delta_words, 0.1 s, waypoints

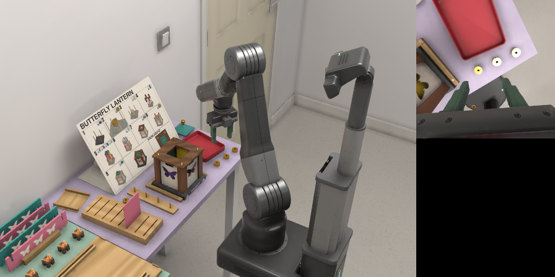R 60 1251 1720, 0 100 1, 87 0 49, 60. Base. Camera 1378, 0 59 81, 100 -1 0

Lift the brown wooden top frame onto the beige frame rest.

R left 40 up 60 near 50 tipnear 1 cw 24 B501501500
